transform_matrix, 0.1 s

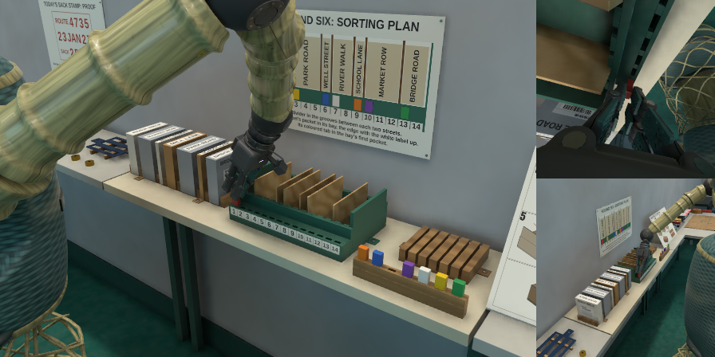R 573 78 87, -27 43 -86, -85 -52 1, 11. Base. Camera 294 -976 585, 30 87 -40, 94 -33 -3
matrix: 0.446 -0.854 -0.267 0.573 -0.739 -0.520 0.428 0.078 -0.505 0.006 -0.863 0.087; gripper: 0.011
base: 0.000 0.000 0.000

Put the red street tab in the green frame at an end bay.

matrix: 0.443 -0.854 -0.272 0.573 -0.742 -0.520 0.423 0.078 -0.503 0.015 -0.864 0.083; gripper: 0.021
